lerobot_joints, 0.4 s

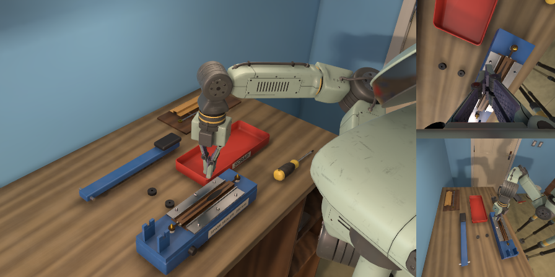R joints 53 111 -72 120 117 -94 -58, 599 83 122, 1 0 -100, -77 -64 -1, 0. Torso joints 606. Base. Camera -90 548 793, 68 -45 -57, -53 -85 4
{"j1.pos": 53.1, "j2.pos": 110.8, "j3.pos": -71.5, "j4.pos": 119.9, "j5.pos": 116.7, "j6.pos": -94.3, "j7.pos": -58.3, "grip.pos": 0, "t1.pos": 605.7, "forward.pos": 0.0, "left.pos": 0.0, "turn_left.pos": 0.0}

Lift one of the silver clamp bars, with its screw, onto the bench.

{"j1.pos": 61.1, "j2.pos": 109.2, "j3.pos": -69.9, "j4.pos": 127.4, "j5.pos": 117.2, "j6.pos": -93.2, "j7.pos": -36.9, "grip.pos": 0, "t1.pos": 606.3, "forward.pos": -0.1, "left.pos": -0.2, "turn_left.pos": 0.0}
